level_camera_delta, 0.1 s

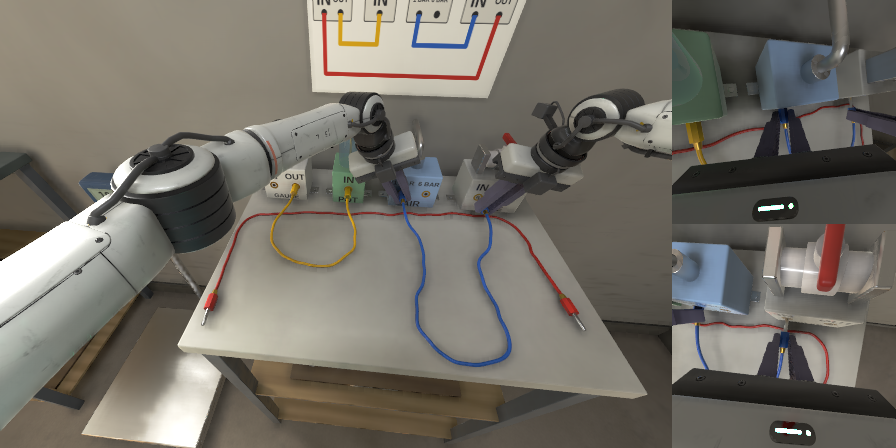R 339 401 446, -14 94 31, 98 17 -9, 15. L 157 403 488, 45 86 23, 89 -44 -9, 15. Base. Head 0 46. Camera 454, 0 72 70, 100 0 0

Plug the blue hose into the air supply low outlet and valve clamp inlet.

R502501515501501499485 L501502506502499500485 B500500500 E500500
